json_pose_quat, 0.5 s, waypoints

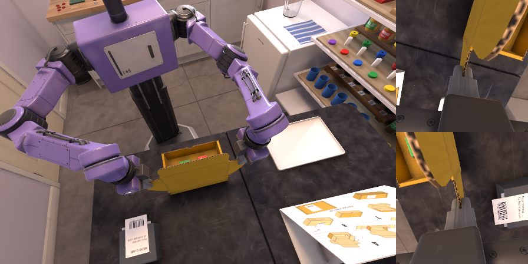R 590 -143 195, 4 15 -99, 96 -26 0, 2. L 660 163 193, -2 -16 -99, -99 13 0, 2. Base. Camera 819 -32 760, -49 17 -85, 44 89 -7
{"right": {"position": [0.590, -0.143, 0.195], "rotation": [0.048, -0.793, -0.604, -0.064], "gripper": 0.002}, "left": {"position": [0.660, 0.163, 0.193], "rotation": [0.059, 0.658, -0.748, 0.054], "gripper": 0.002}, "base": [0.000, 0.000, 0.000]}

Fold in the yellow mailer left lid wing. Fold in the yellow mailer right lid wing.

{"right": {"position": [0.572, -0.135, 0.195], "rotation": [0.028, -0.891, -0.446, -0.081], "gripper": 0.000}, "left": {"position": [0.641, 0.162, 0.192], "rotation": [0.044, 0.783, -0.616, 0.074], "gripper": 0.000}}
